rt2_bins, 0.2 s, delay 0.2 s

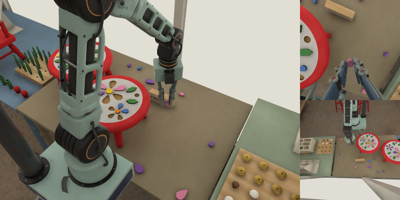R 396 -52 221, 0 -1 -100, 61 -79 1, 19. Base. Camera -190 -356 917, 58 37 -73, 54 -84 -1

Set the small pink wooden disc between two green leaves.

0 130 164 125 128 128 146 255 128 128 128
